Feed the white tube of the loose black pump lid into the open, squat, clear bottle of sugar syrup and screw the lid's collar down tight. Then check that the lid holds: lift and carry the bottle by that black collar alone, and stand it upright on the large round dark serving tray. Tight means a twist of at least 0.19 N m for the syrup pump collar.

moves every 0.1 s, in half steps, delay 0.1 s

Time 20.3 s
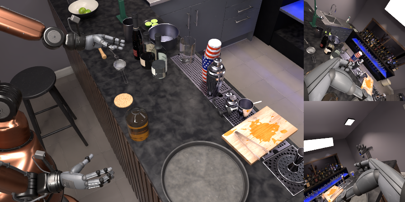C548 R454679350569517570572475435081t513490603i518589604m503590605r489590602e388609316 L462644448594516469478459412081t513510603i518411604m503411605r489410602e347595429

hold
Lt506497501i500497499m500499500
Lt531478501i501492497m500492499r500497499
Lt549452489i503479488m500481496r499489496
Lt543430472i504473481m500470487r497477487
Lt510425460i504477481m500471483r496474483
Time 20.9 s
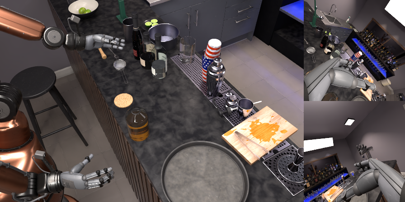C548 R454679350569517570572475435081t513490603i518589604m503590605r489590602e388609316 L462644448594516469478459412077t542492604i519403601m503402604r489406601e347595429

Lt489446469i502486486m500484489
Lt483471483i501495494m500492493
Lt489489493m500496495r499496496
Lt492495498i500497497m500500499r500498498
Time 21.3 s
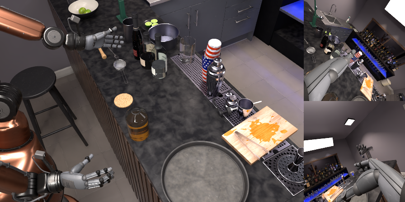C548 R454679350569517570572475435081t513490603i518589604m503590605r489590602e388609316 L462644448594516469478459412028t554418565i522381584m503375590r485381585e347595429

Lm500514511r500498498
Lm500516513
Lm500514510
hold
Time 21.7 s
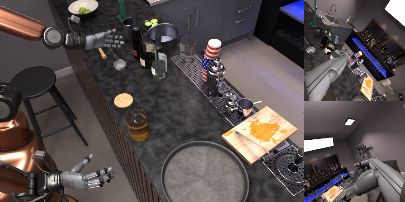C548 R454679350569517570572475435081t513490603i518589604m503590605r489590602e388609316 L462644448594516469478459412019t547413563i522380582m503384596r485378582e347595429

hold
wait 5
Rt500497499i500504498m500502499
Rt500490495i500512494m500508496r500505498
Rt500484490i500515490m500514491r500512493
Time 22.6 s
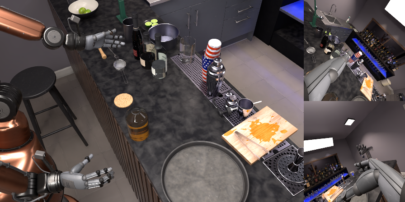C548 R454679350569517570572475435081t512488603i518590604m503591605r489590602e388609316 L462644448594516469478459412016t547413563i522379582m503390600r485378582e347595429

Rt500483487i500519486m500514490r500515491
Rt499488490i500512490m500514489r500515489
Rt499494494i500507493m500509493r500510492
Rt500497497r500506494
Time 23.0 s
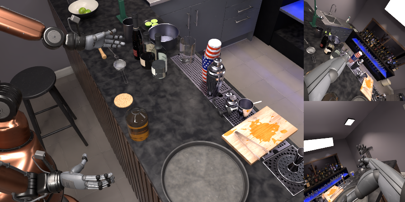C548 R454679350569517570572475435081t512470590i518608591m503608593r489607592e388609316 L462644448594516469478459412016t547413563i522379582m503390600r485378582e347595429

Rt501499499i500501499
R498506508 L506502501504502501500
R498532538504504503500 L532516502516506503500
R501558567505506503500 L560530506527510508500
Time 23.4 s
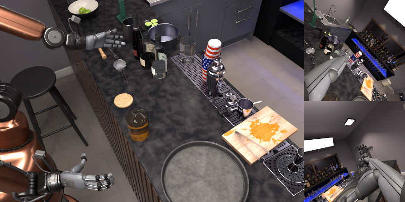C548 R454680351569517570572475435081t513469589i518610590m503611591r489611588e388610316 L463645448593517468477461411016t547413563i522379582m503390600r485378582e347594429

R504570582507508504500 L576538509533512511500
R504570582507508504500 L576536509533512509500
R498568579507508504500 L570534506533512509500
R494568578507508506500 L564532505533512509500
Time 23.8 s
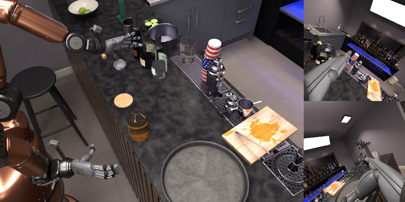C548 R455696369573515567569481430081t513469589i518610590m503611591r489611587e401623330 L479653450588532466470482406016t547413563i522379582m503390600r485378582e365595434

R496568579507506506500e526570573 L566532505533512509500
R500568580505506503500 L570534506533512509500
R500568582505508503500 L572536506533512509500
R498568579507508506500 L571534504533512509500
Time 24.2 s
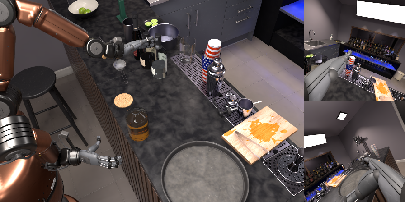C548 R454711386576514564565487425081t513469589i518610590m503611591r489611587e407639346 L495661452582547468462503408016t547413563i522379582m503390600r485378582e383599437

R498568579507506506500 L569532504533512507500
R498568579507506504500 L569532504533512507500
R498568579507508504500 L569534504533512509500
R498566579507508506500 L569534504533512509500
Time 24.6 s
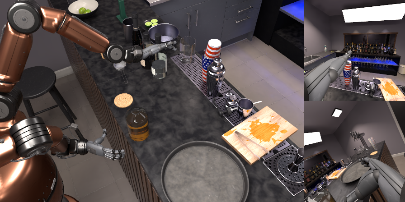C548 R454726404579513560561493421081t513469589i518610590m503611591r489611587e408657359 L510669453576559474453524415016t547413563i522379582m503390600r485378582e399606438

R499564577505506505500 L569534504531512508500
R498560569505506503500 L569534504533514509500
R498544551505504503500 L569532502533514509500
R500526531 L569534502533512509500
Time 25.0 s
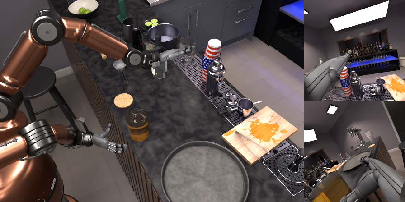C548 R454740420582513556557499418081t513469589i518610590m503611591r489611587e403674371 L526677454569570483442540429016t547413563i522379582m503390600r485378582e413616436

R499512514502500500500 L569534502533512507500
L569534502533512507500
L567532503531512508500
L561530502527510508500
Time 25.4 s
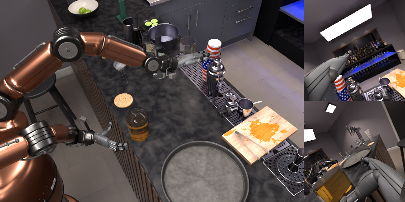C548 R454743423582513556556500417081t513469589i518610590m503611591r489611587e400679374 L541685455564577495433552446016t547413563i522379582m503390600r485378582e426629432

L545522501522508504500
L527512499514504501500
L510504502506502499500
L502498500
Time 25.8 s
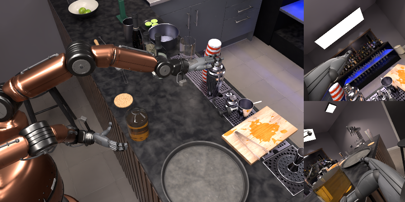C548 R454743423582513556556500417081t513469589i518610590m503611591r489611587e400679374 L550689456561579503429556457016t547413563i522379582m503390600r485378582e434642428

L500498502500500500500
hold
R505500503
R525504515498500502500 L498498500
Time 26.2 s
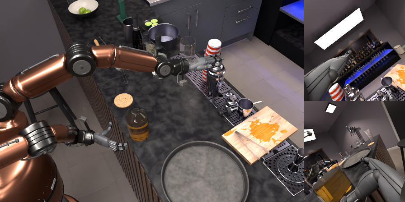C548 R454743423582513556556500417081t513469589i518610590m503611591r489611587e400679374 L550689456561579503429556457016t547413563i522379582m503390600r485378582e434643428

R543510527
R552512533500498502500
R552514533499496504500
R549512532
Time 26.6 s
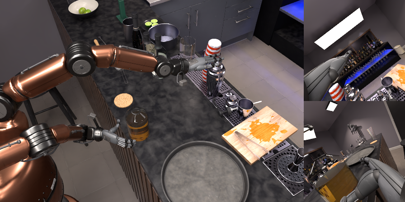C548 R464745429581515556557500418081t513469589i518610590m503611591r489611587e398684375 L550689456561579503429556457016t547413563i522379582m503390600r485378582e434642428

R543510529498498502500
R533506521498498502500
R520504512
R509502506
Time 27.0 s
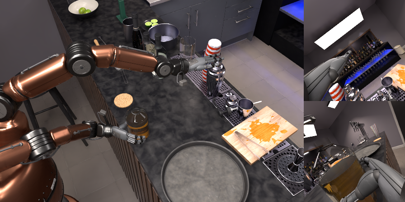C548 R472747435580517557558500419081t513469589i518610590m503611591r489611587e394693377 L550689456561579503429556457016t547413563i522379582m503390600r485378582e434642428

hold
hold
hold
Ri500495504m500495504r500495504
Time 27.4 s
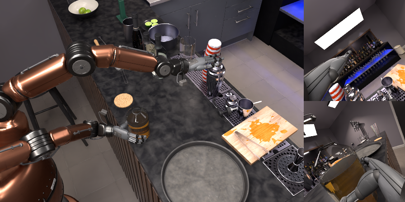C548 R473747435580517557558500419081t513469589i518610590m503611591r489611587e393695378 L550689456561579503429556457016t547413563i522379582m503390600r485378582e434642428

hold
Ri500495504m500495504r500496504
Ri500496504m500495504r500496504
Ri500496503m500495504r500496504
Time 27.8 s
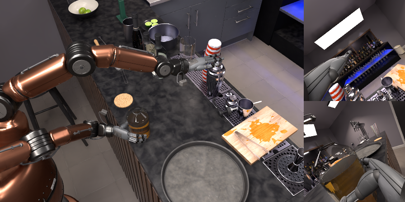C548 R473747435580517557558500419081t513469589i518605594m503605595r489606592e393695378 L550689456561579503429556457016t547413563i522379582m503390600r485378582e434642428

Ri500495504m500495504r500495504
Ri500494504m500495503r500494504
Ri500495503m500495503r500493504
Ri500494504m500495503r500494504
